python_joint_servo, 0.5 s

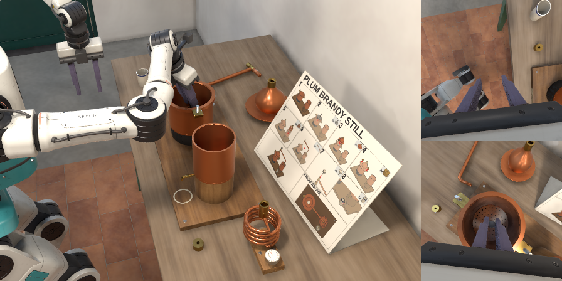R joints 84 23 -84 79 -110 78 46, 614 -91 145, 34 6 -94, 18 -98 0, 17. L joints 117 36 -121 118 -77 68 -36, 384 148 147, 0 0 -100, 94 -33 0, 54. Torso joints 301. Base. Camera -5 -1092 1053, 42 61 -67, 82 -57 -1
right.servo_j([1.467, 0.399, -1.469, 1.380, -1.928, 1.368, 0.811])
right.gripper.move(0.017)
left.servo_j([2.041, 0.631, -2.114, 2.065, -1.340, 1.185, -0.625])
left.gripper.move(0.054)
torso.move(0.301)
base.move(0.000, 0.000, 0.000)

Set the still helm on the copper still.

right.servo_j([1.474, 0.399, -1.466, 1.380, -1.923, 1.375, 0.810])
right.gripper.move(0.036)
